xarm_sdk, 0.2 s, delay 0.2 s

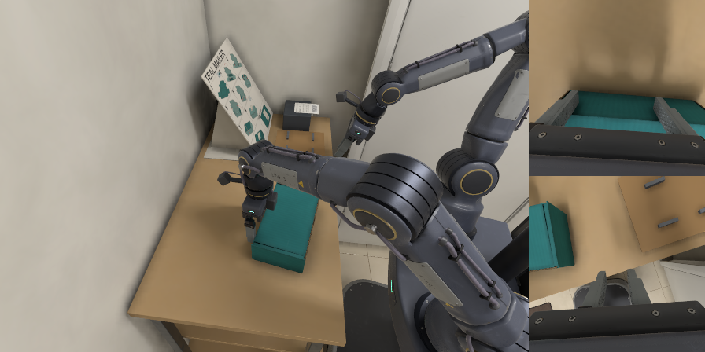R 384 -238 135, 34 7 -94, -4 -100 -9, 30. L 552 39 55, 1 1 -100, 3 -100 -1, 110. Base. Camera 387 474 680, 23 -68 -70, -95 -33 0
right.set_servo_cartesian([384.0, -238.3, 134.9, -174.8, -19.3, -4.2])
right.set_gripper_position(230)
left.set_servo_cartesian([551.8, 38.6, 55.1, -179.7, -0.4, 1.5])
left.set_gripper_position(847)
base.move(0.0, 0.0, 0.0)

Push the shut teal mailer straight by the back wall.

right.set_servo_cartesian([384.1, -238.5, 134.8, -174.8, -19.3, -4.2])
left.set_servo_cartesian([528.2, 45.1, 58.2, -179.6, 0.1, 9.1])
